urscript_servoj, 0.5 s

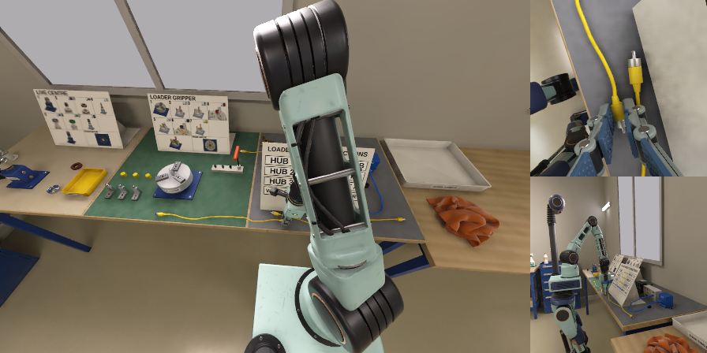R joints -34 36 -26 142 86 22 20, 316 83 866, 1 13 -99, 100 -3 1, 14. Torso joints 430. Base. Camera -5 141 1560, 62 5 -79, 8 -100 0
servoj([-0.5968, 0.6300, -0.4575, 2.4871, 1.4932, 0.3912, 0.3409])
rq_move(229)
set_torso([0.430])
set_base([0.000, 0.000, 0.0000])

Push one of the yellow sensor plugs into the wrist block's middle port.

servoj([-0.7058, 0.5008, -0.5953, 2.4998, 1.1560, 0.4424, 0.6572])
rq_move(255)
